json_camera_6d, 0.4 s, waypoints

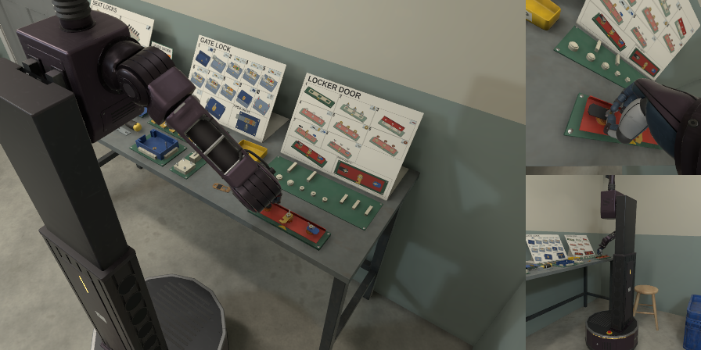R 15 89 1312, -1 73 68, 83 -38 41, 1, tips 13 27 90, 16 46 91, 6 37 60, -8 34 54, -18 33 49. Base. Camera 1803, 0 -73 -68
{"arm": {"position": [0.015, 0.089, 1.312], "rotation": [-0.560, -0.567, 0.603, 0.828, -0.379, 0.413], "gripper": 0.001, "thumb": [0.013, 0.027, 0.090], "index": [0.016, 0.046, 0.091], "middle": [0.006, 0.037, 0.060], "ring": [-0.008, 0.034, 0.054], "little": [-0.018, 0.033, 0.049]}, "base": [0.000, 0.000, 0.000]}

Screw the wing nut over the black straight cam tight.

{"arm": {"position": [0.015, 0.089, 1.313], "rotation": [-0.782, -0.431, 0.451, 0.624, -0.532, 0.573], "gripper": 0.002, "thumb": [0.014, 0.028, 0.090], "index": [0.015, 0.047, 0.091], "middle": [0.006, 0.037, 0.060], "ring": [-0.008, 0.034, 0.054], "little": [-0.018, 0.033, 0.049]}, "base": [0.000, 0.000, 0.000]}
